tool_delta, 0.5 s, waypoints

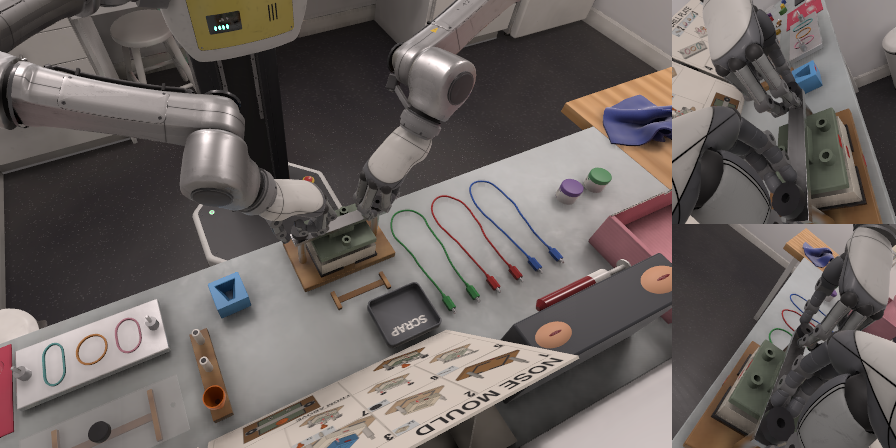R -55 601 425, -1 100 0, 92 1 39, 34, tips 14 25 134, 25 76 136, 6 76 135, -11 44 71. L 83 601 492, 1 100 0, 68 -1 73, 34, tips 14 -25 134, 25 -76 135, 7 -76 135, -11 -43 71. Base. Camera 716, 1 81 59, 100 -1 0

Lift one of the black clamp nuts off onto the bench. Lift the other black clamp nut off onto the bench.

R502501499499501585500t500500500i500500500r500500500 L500499498501500584499t500500500i500500500m500500500r500500501 B500500500
